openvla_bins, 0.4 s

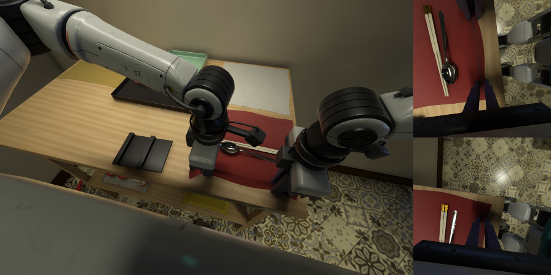R 182 127 413, 0 59 81, -23 79 -57, 13. L 5 88 441, 0 59 81, -24 79 -57, 14. Base. Head 14 54. Camera 422, 0 -58 -81

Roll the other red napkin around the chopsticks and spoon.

129 126 129 128 128 128 12 129 125 129 128 128 128 11 128 128 128 128 128
